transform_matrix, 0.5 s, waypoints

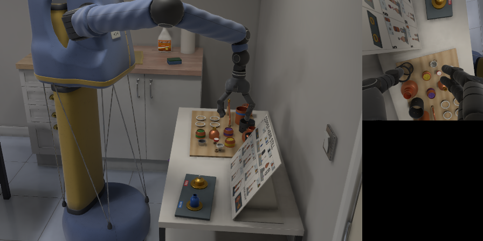R 797 -159 216, -1 -10 -99, -100 3 0, 90, tips 0 -57 177, 15 55 178, -15 56 178. Base. Camera 1086 -1845 994, -28 86 -43, 95 32 2
matrix: -0.032 -0.999 -0.006 0.797 -0.994 0.032 -0.100 -0.159 0.100 0.002 -0.995 0.216; gripper: 0.090; thumb: 0.000 -0.057 0.177; index: 0.015 0.055 0.178; middle: -0.015 0.056 0.178
base: 0.000 0.000 0.000

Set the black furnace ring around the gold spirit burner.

matrix: -0.063 -0.998 -0.004 0.817 -0.998 0.063 -0.017 0.038 0.018 0.003 -1.000 0.185; gripper: 0.091; thumb: 0.000 -0.058 0.177; index: 0.015 0.056 0.178
